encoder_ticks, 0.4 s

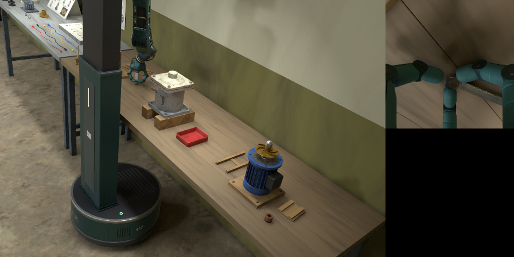R joints -45 5 62 44 -59 91, 260 270 6, 0 0 -100, 39 -92 0, 20, tips 0 -17 135, 16 9 136, -17 10 136. Torso joints 834. Base. Camera -877 -1529 986, 58 64 -51, 78 -61 13
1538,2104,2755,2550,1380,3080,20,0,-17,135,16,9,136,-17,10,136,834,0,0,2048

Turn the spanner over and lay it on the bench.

1549,2077,2860,2521,1319,3136,4,0,-17,135,11,6,133,-12,7,133,834,0,0,2048
